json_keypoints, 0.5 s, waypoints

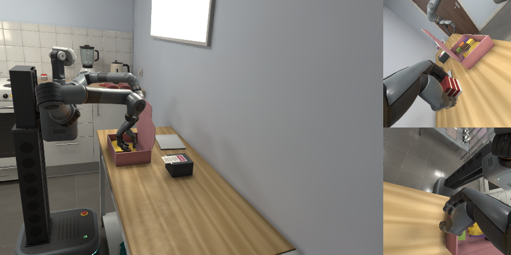R 359 -378 945, 37 -7 -93, -83 43 -36, 26, tips 17 25 123, 25 68 124, 6 68 124, -15 69 121. L 524 179 967, 18 -21 -96, 0 98 -21, 38, tips 17 -18 123, 26 -72 124, 6 -73 124, -13 -41 61. Base. Camera 137 -1598 1478, 38 87 -32, 92 -37 9
{"right": {"points": [314.7, -369.1, 1056.8, 378.0, -387.6, 953.9, 339.5, -367.9, 937.1], "thumb": [16.8, 25.3, 123.5], "index": [25.4, 68.0, 124.3], "middle": [5.6, 68.4, 124.4], "ring": [-14.5, 68.6, 120.8]}, "left": {"points": [501.9, 204.7, 1082.7, 524.0, 207.8, 961.3, 524.1, 151.2, 973.7], "thumb": [17.0, -17.9, 123.3], "index": [25.8, -71.9, 124.5], "middle": [5.6, -72.6, 124.0], "ring": [-13.3, -41.1, 60.9]}, "base": [0.0, 0.0, 0.000]}

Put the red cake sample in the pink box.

{"right": {"points": [314.0, -369.0, 1056.5, 377.3, -387.6, 953.7, 338.9, -367.9, 936.9], "thumb": [17.0, 24.9, 123.5], "index": [25.9, 68.1, 124.3], "middle": [5.6, 67.8, 124.4], "ring": [-14.9, 68.7, 120.7]}, "left": {"points": [407.7, 161.7, 1110.6, 428.4, 157.0, 990.6, 428.5, 115.1, 999.9], "thumb": [17.0, -22.1, 122.7], "index": [26.1, -70.6, 124.4], "middle": [5.6, -70.5, 123.4], "ring": [-13.3, -41.1, 60.8]}, "base": [0.0, 0.0, -0.001]}
